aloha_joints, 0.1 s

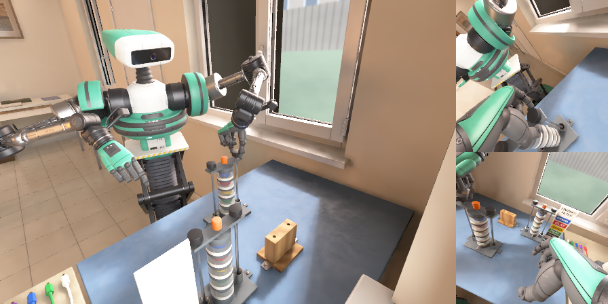R joints 69 65 -58 134 70 -63 54, 416 -88 233, -10 31 -94, 94 34 1, 49, tips 15 3 124, 15 90 125, 6 44 75, -10 40 66, -22 39 59. L joints -51 135 54 90 138 -104 -133, 418 238 251, 0 0 -100, 99 17 0, 23, tips 15 -21 124, 16 -74 125, 7 -44 65, -10 -42 57, -22 -41 52. Torso joints 243. Base. Camera 1095 -56 583, -85 33 -41, 38 92 -5
[-0.896, 2.361, 0.945, 1.579, 2.417, -1.820, -2.328, 0.23, 0.015, -0.021, 0.124, 0.016, -0.074, 0.125, 0.007, -0.044, 0.065, -0.010, -0.042, 0.057, -0.022, -0.041, 0.052, 1.198, 1.141, -1.011, 2.342, 1.216, -1.107, 0.935, 0.51, 0.015, 0.003, 0.124, 0.015, 0.090, 0.125, 0.006, 0.044, 0.075, -0.010, 0.040, 0.066, -0.022, 0.039, 0.059, 0.243, 0.000, 0.000, 0.000]

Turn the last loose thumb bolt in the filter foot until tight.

[-0.842, 2.230, 0.896, 1.624, 2.521, -1.631, -1.958, 0.25, 0.016, -0.020, 0.124, 0.016, -0.075, 0.125, 0.007, -0.043, 0.072, -0.010, -0.041, 0.061, -0.021, -0.039, 0.056, 1.198, 1.142, -1.011, 2.344, 1.216, -1.107, 0.936, 0.51, 0.015, 0.003, 0.124, 0.015, 0.090, 0.125, 0.006, 0.044, 0.075, -0.010, 0.040, 0.065, -0.021, 0.039, 0.059, 0.243, 0.000, 0.000, 0.000]
